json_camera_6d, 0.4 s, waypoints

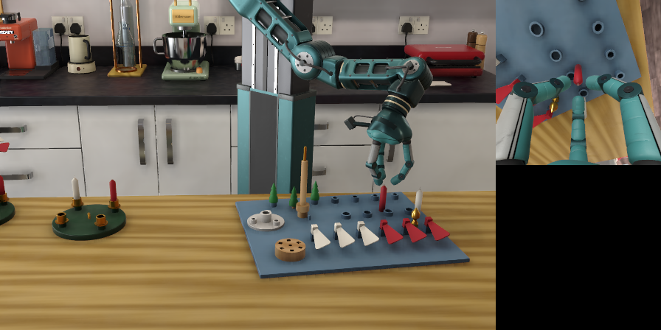R 319 28 1370, -1 94 35, 80 -21 57, 25, tips 0 -21 153, 18 10 152, -18 11 153. Base. Camera 600, 1 -94 -35
{"arm": {"position": [0.319, 0.028, 1.370], "rotation": [-0.603, -0.282, 0.746, 0.798, -0.205, 0.567], "gripper": 0.025, "thumb": [0.000, -0.021, 0.153], "index": [0.018, 0.010, 0.152], "middle": [-0.018, 0.011, 0.153]}, "base": [0.000, 0.000, 0.000]}

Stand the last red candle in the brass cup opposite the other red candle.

{"arm": {"position": [0.319, 0.060, 1.382], "rotation": [-0.603, -0.282, 0.746, 0.798, -0.207, 0.566], "gripper": 0.024, "thumb": [0.000, -0.020, 0.153], "index": [0.017, 0.010, 0.153], "middle": [-0.018, 0.011, 0.153]}, "base": [0.000, 0.000, 0.000]}
